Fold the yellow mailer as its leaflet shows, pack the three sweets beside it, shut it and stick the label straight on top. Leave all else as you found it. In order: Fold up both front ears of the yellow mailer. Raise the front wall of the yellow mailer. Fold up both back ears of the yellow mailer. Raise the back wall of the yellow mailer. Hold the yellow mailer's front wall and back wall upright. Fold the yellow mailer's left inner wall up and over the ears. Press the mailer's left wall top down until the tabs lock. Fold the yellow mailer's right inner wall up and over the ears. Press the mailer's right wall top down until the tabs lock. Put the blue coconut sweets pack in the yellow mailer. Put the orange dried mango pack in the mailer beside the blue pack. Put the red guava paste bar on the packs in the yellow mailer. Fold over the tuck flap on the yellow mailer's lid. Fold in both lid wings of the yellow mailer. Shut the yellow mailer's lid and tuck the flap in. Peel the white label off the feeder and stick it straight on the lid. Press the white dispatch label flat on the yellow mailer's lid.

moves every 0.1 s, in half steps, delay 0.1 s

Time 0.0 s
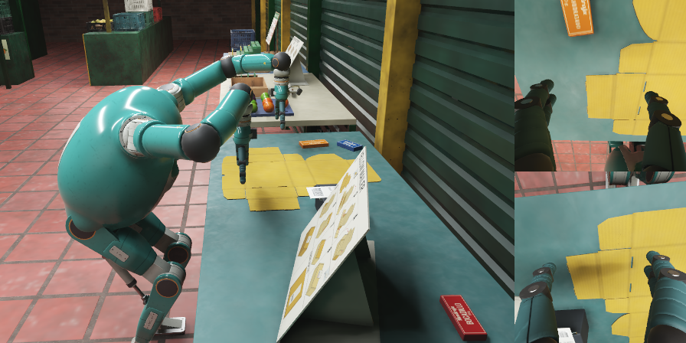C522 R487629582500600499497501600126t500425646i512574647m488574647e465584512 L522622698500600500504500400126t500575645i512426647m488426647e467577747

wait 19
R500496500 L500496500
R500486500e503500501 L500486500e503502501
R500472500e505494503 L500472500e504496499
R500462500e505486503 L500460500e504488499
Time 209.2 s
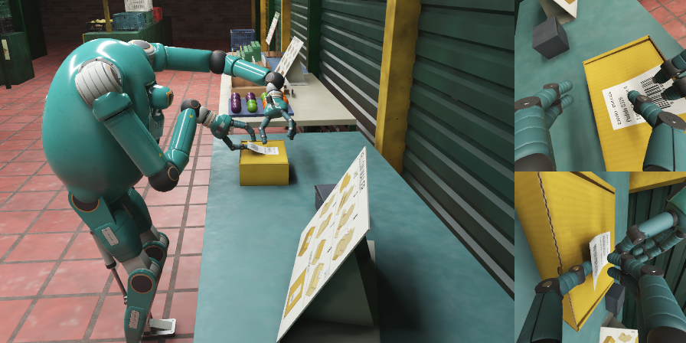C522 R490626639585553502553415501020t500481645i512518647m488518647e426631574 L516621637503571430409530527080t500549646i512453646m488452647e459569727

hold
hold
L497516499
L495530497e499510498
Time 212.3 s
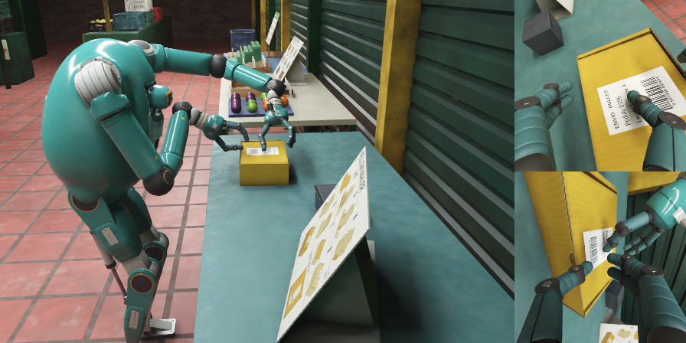C522 R485625632588548507548412504021t500480645i512519647m488519647e422633563 L516627637500571429408527527080t500549645i512453646m488452647e459572725

R508492410503480484500t500481500i500519500m500519500e474482357 L503512501
R510488405502478487500t500485500e470462348 L513512500
R512486398502478487500e464440337 L525512501
R513486393503476489500e457414335 L532514503t500499500
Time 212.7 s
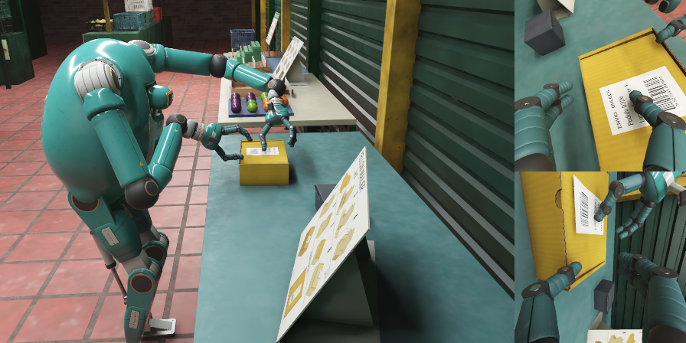C522 R487622611590538522537407509057t500462645i512536647m488536647e416625531 L518627636501571429408528527085t500554646i512453646m488452647e460572723

R515486393503476491500e446390341 L535514504t500496500
R516484390504476492500 L537516503t500494500
R514486397502476493500 L535516504t500493500
R508492437501484496500 L522516504t500493500
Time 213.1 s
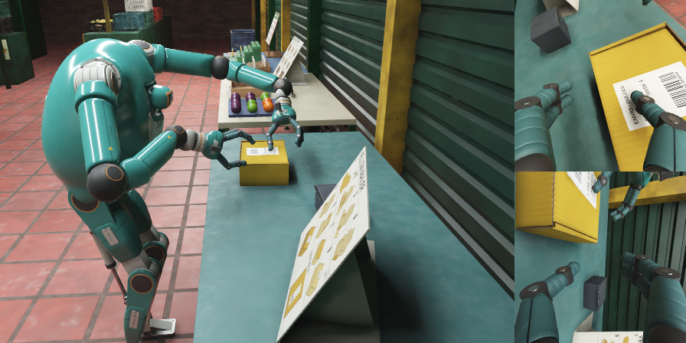C522 R489618589587532539529405513059t500461645i512537647m488537647e404599500 L524627637501571429408528527084t500553645i512453646m488452647e462573718

Lt500493500
Lt500493501
R503502501 Lt500493501
L505514503
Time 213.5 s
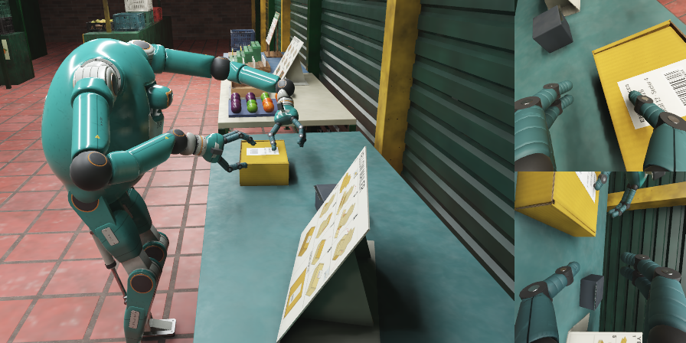C522 R490618587586531541528405513059t500461645i512537647m488537647e402596498 L525627637501571429408528527081t500550645i512453646m488452647e462574717

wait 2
Lt500495500
hold
R502504499
hold
Lt500497501
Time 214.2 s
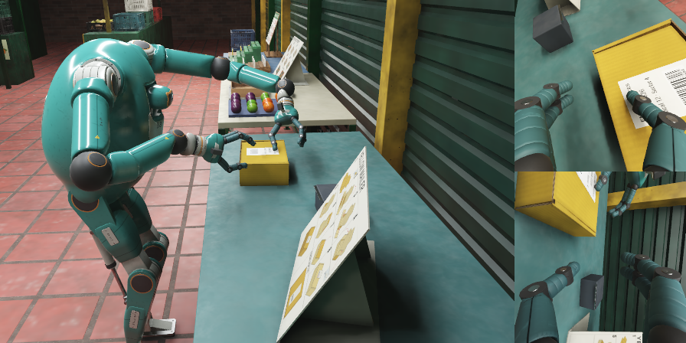C522 R489618586586531541528405513059t500461645i512537647m488537647e402596498 L525627637501571429408529527078t500547645i512453646m488452647e462573717

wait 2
L486514502
L469514501t500498500
L458514498
L455512497t500506500e486494536
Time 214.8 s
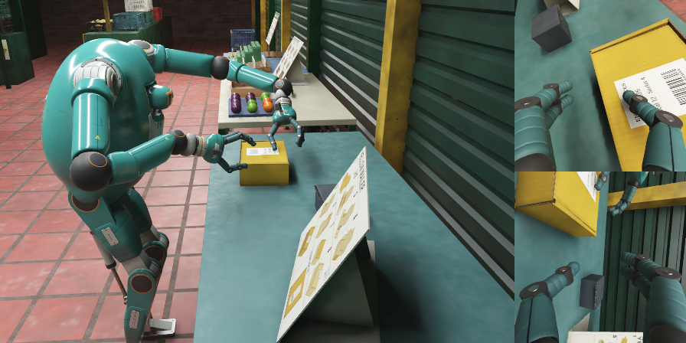C522 R490618586586531541528405513059t500461645i512537647m488537647e402596498 L523627637502571430408529527071t500541645i512453646m488452647e461573721

L456512499t500509501
L454512500t500512501
R500500500 L454512502t500513501
L454512502t500514500
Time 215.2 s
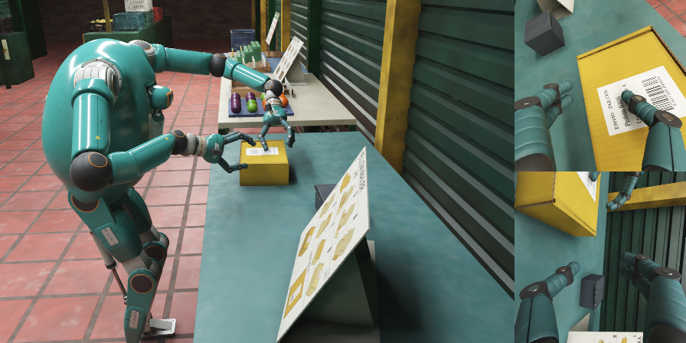C522 R490618586586531541528405513059t500461645i512537647m488537647e402596498 L513627637503571429408530526071t500541646i512453646m488452647e457571729

L454514500t500515500
L456514499t500515499
L469514501t500514499
Lt500514499
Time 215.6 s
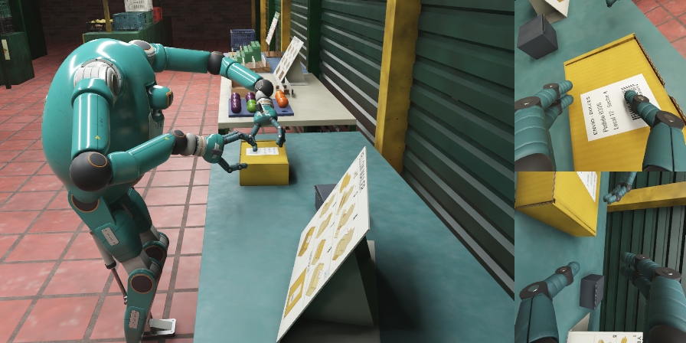C522 R490618586586531541528405513059t500461645i512537647m488537647e402596498 L505627636503571429408530526077t500546646i512453646m488452647e455570733

Lt500513499
hold
hold
L495486510
L495460518e491468519
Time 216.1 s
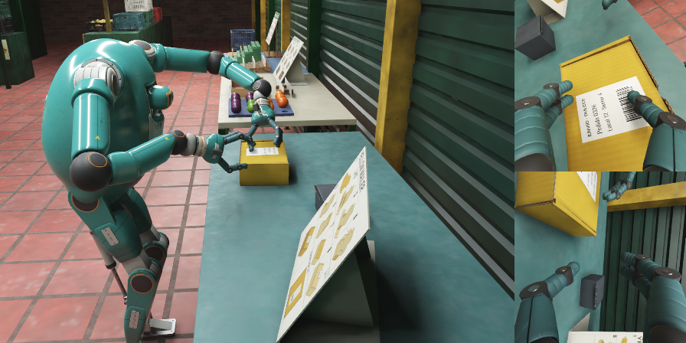C522 R490618586586531541528405513059t500461645i512537647m488537647e402596498 L504627636502571429408530527081t500550645i512453646m488452647e455570734

L499446536499496498500t500501500
L494456556499494498500t500492501
L493470580500492500500t500491501
L494476594500490500500t500493500
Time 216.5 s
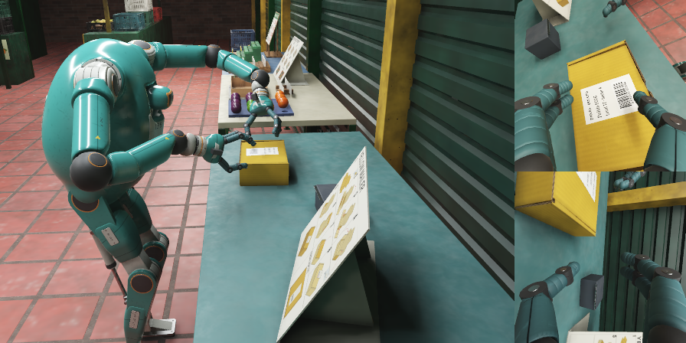C522 R490618586586531541528405513059t500461645i512537647m488537647e402596498 L503618646505571430408531524084t500554645i512453646m488452647e449563743

L492480601500488500500e441476560
L490482604500488500500e438474555
L491482599500488500500e440476548
L493482599501488502500e440476542
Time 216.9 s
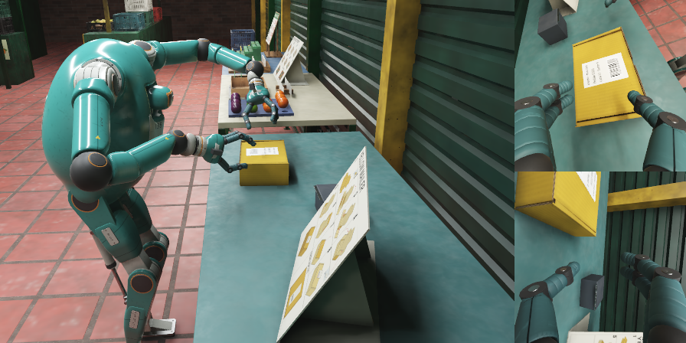C522 R490618586586531541528405513059t500461645i512537647m488537647e402596498 L502614665511571430406531516079t500549645i512453646m488452647e438559753

L494486600499488503500e440478537
L496480594498490501500
L495492558500494500500
L498496520
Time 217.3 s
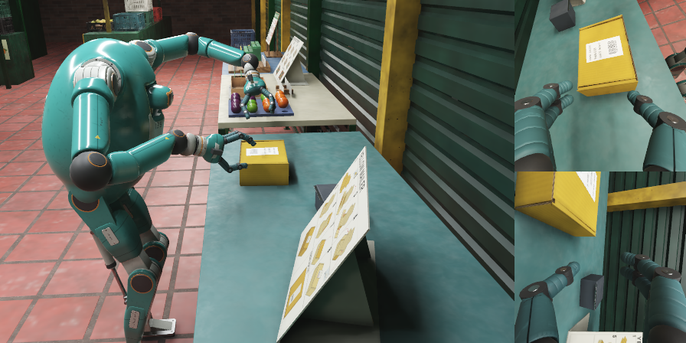C522 R490618586586531541528405513059t500461645i512537647m488537647e402596498 L500609688517571431405530507079t500549645i512453646m488452647e424553762

hold
hold
hold
hold
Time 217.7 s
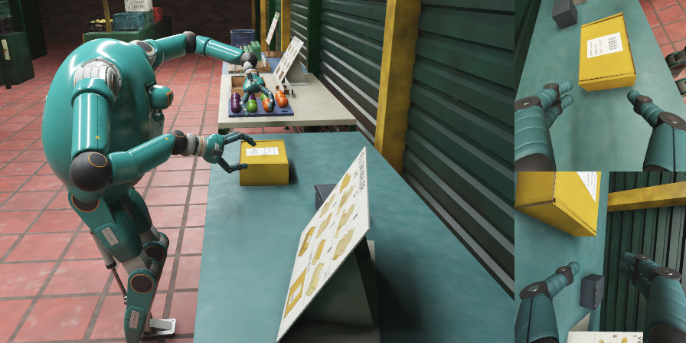C522 R490618586586531541528405513059t500461645i512537647m488537647e402596498 L500609689518571431405531507079t500549645i512453646m488452647e424553762

hold
hold
hold
hold
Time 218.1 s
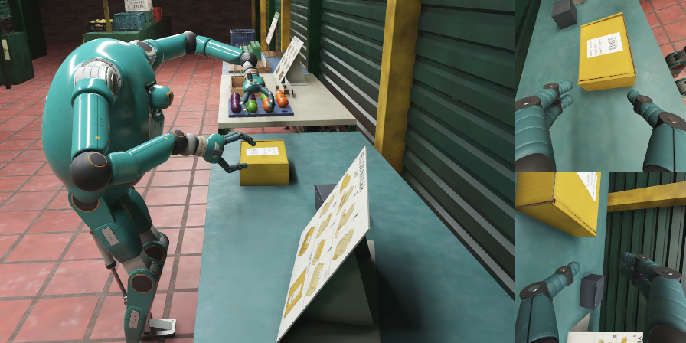C522 R490618586586531541528405513059t500461645i512537647m488537647e402596498 L500609689518571431405531507079t500549645i512453646m488452647e424553762

hold
hold
hold
hold
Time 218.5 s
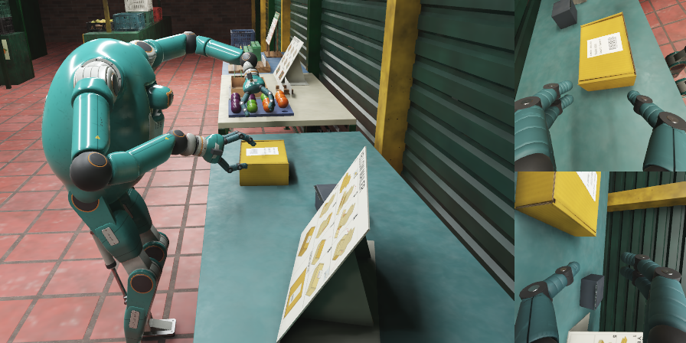C522 R490618586586531541528405513059t500461645i512537647m488537647e402596498 L500609689518571431405531507079t500549645i512453646m488452647e424553762

done
